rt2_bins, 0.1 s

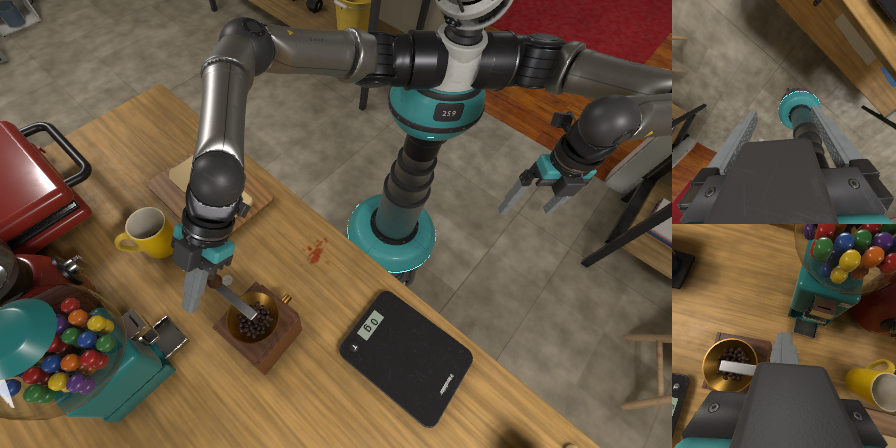R 520 -510 176, 46 -33 -82, -57 -82 1, 0. L 344 103 166, 0 0 -100, 0 -100 0, 80. Camera 701 -304 746, -49 5 -87, 4 100 3

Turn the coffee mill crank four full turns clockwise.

0 128 128 128 128 128 128 255 128 128 126 128 128 128 0
